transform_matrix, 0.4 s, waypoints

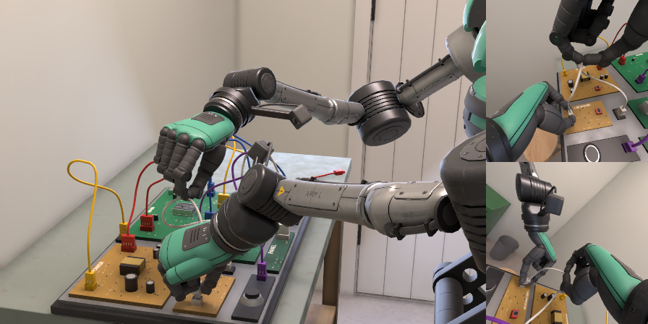R 491 181 157, 24 43 -87, 15 87 47, 0, tips 18 38 107, 20 51 108, 6 44 67, -10 41 59, -22 41 54. L 463 218 53, 9 -41 -91, -98 -20 -1, 3, tips 16 -32 124, 17 -53 126, 6 -45 63, -10 -42 56, -22 -42 51. Base. Camera 183 1012 514, 25 -91 -32, -97 -26 0
right matrix: -0.960 0.150 0.237 0.491 0.242 0.868 0.433 0.181 -0.141 0.473 -0.870 0.157; gripper: 0.000; thumb: 0.018 0.038 0.107; index: 0.020 0.051 0.108; middle: 0.006 0.044 0.067; ring: -0.010 0.041 0.059; little: -0.022 0.041 0.054
left matrix: 0.179 -0.980 0.087 0.463 -0.892 -0.199 -0.407 0.218 0.416 -0.005 -0.909 0.053; gripper: 0.003; thumb: 0.016 -0.032 0.124; index: 0.017 -0.053 0.126; middle: 0.006 -0.045 0.063; ring: -0.010 -0.042 0.056; little: -0.022 -0.042 0.051
base: 0.000 0.000 0.000

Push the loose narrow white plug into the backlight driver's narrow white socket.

right matrix: -0.960 0.150 0.237 0.492 0.242 0.868 0.433 0.181 -0.141 0.473 -0.870 0.157; thumb: 0.018 0.042 0.105; index: 0.019 0.047 0.106; ring: -0.010 0.042 0.059; little: -0.021 0.041 0.053
left matrix: 0.180 -0.980 0.085 0.461 -0.892 -0.199 -0.406 0.219 0.415 -0.003 -0.910 0.041; gripper: 0.000; thumb: 0.019 -0.061 0.112; index: 0.022 -0.025 0.111; middle: 0.006 -0.045 0.064; ring: -0.010 -0.043 0.056; little: -0.021 -0.042 0.052
